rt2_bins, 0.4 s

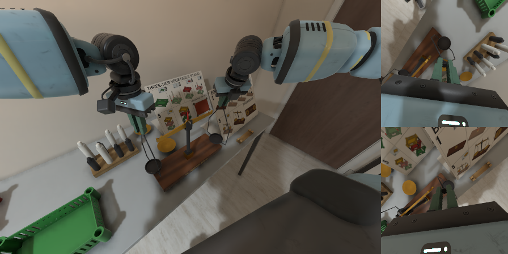R 547 -333 283, 41 -9 -91, -23 -97 0, 12. L 511 -4 283, 0 1 -100, 68 73 1, 12. Base. Camera 178 -33 551, 69 -29 -66, -39 -92 0

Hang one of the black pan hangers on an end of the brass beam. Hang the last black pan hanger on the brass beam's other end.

0 139 138 126 128 128 128 254 119 116 128 126 129 126 255 128 128 128
